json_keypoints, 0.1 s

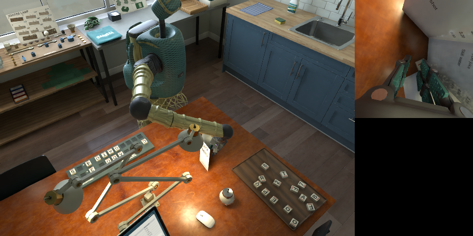R 699 -321 56, -29 -1 -96, -96 0 29, 26. Base. Camera 1156 -1175 1301, -46 54 -71, 78 63 -3
{"arm": {"points": [734.5, -320.3, 170.4, 721.4, -321.1, 48.9, 677.3, -321.0, 62.4]}, "base": [0.0, 0.0, 0.000]}

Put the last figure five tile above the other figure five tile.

{"arm": {"points": [725.1, -325.8, 159.2, 711.7, -326.5, 37.8, 668.2, -326.4, 51.1]}}
